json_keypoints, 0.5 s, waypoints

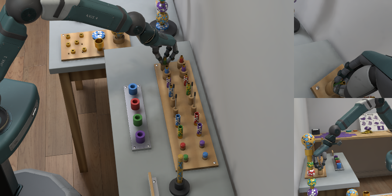R 526 408 47, 0 0 -100, 77 64 0, 4, tips 16 37 124, 24 54 125, 6 59 125. Base. Camera 835 -831 1210, -20 65 -73, 96 27 -2
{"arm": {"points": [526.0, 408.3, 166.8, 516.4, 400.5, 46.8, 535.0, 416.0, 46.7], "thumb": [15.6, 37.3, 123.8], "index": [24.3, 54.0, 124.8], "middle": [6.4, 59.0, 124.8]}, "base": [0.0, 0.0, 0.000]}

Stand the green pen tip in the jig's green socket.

{"arm": {"points": [522.3, 372.0, 230.5, 514.5, 365.9, 110.5, 530.3, 378.1, 110.5], "thumb": [16.4, 46.8, 120.6], "index": [23.1, 49.7, 123.2], "middle": [6.2, 53.0, 122.2]}, "base": [0.1, 0.0, 0.000]}
